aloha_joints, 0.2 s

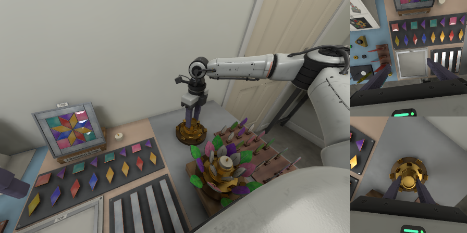R joints 107 53 -111 96 -80 82 20, 481 -298 79, -1 0 -100, 36 -93 0, 52. L joints 119 64 -93 120 -66 103 -121, 350 270 219, 0 0 -100, 0 -100 0, 128. Torso joints 309. Base. Camera 145 -37 478, 67 -33 -66, -44 -90 0
[2.082, 1.110, -1.618, 2.102, -1.160, 1.804, -2.105, 1.00, 1.872, 0.925, -1.942, 1.681, -1.400, 1.429, 0.343, 0.41, 0.309, 0.000, 0.000, 0.000]

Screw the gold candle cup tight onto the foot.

[2.082, 1.109, -1.618, 2.102, -1.160, 1.804, -2.104, 1.00, 1.844, 0.936, -1.904, 1.682, -1.414, 1.442, -0.129, 0.41, 0.309, 0.000, 0.000, 0.000]
